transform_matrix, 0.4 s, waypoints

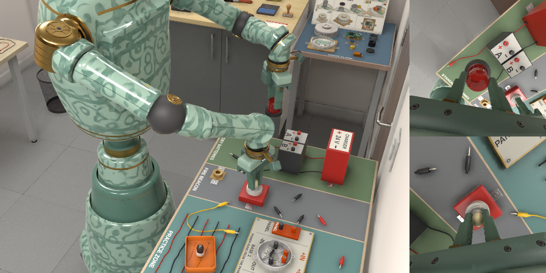R 490 6 54, 1 4 -100, -27 -96 -4, 19. L 437 245 189, 0 1 -100, 72 -69 0, 40. Base. Camera 881 -988 1046, -39 69 -61, 87 49 0
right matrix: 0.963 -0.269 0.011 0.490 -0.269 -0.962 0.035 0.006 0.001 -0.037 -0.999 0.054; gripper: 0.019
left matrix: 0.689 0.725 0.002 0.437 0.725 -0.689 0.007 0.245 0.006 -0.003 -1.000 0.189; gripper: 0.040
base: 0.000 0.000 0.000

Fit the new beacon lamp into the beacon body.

right matrix: 0.963 -0.269 0.017 0.489 -0.269 -0.962 0.038 0.005 0.006 -0.042 -0.999 0.044; gripper: 0.000
left matrix: 0.689 0.725 0.001 0.438 0.725 -0.689 0.007 0.245 0.006 -0.003 -1.000 0.189; gripper: 0.036
